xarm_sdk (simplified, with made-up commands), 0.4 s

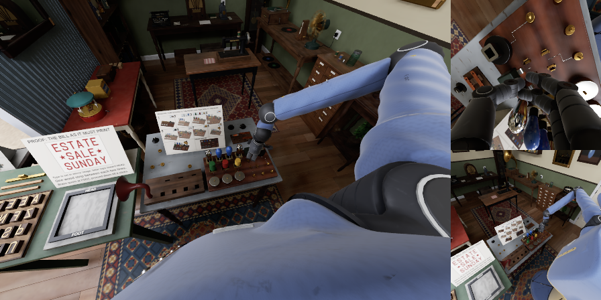R 558 -363 109, 21 -3 -98, -75 64 -18, 0, tips 0 -13 176, 15 9 175, -15 -5 163. Base. Head -20 54. Camera 123 -33 888, 54 -20 -82, -34 -94 0
arm.set_servo_cartesian([557.9, -363.2, 108.8, -169.6, 6.2, -129.1])
arm.set_gripper_position(0)
arm.move_thumb(0.0, -12.7, 175.8)
arm.move_index(15.2, 8.6, 174.9)
arm.move_middle(-15.2, -5.0, 163.3)
base.move(0.0, 0.0, 0.0)
head.move(-20.1, 54.4)

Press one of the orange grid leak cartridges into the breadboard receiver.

arm.set_servo_cartesian([553.7, -362.5, 79.6, -169.9, 6.2, -129.1])
arm.move_thumb(0.0, 6.7, 165.5)
arm.move_index(15.2, -12.6, 162.7)
arm.move_middle(-15.2, -9.4, 161.4)
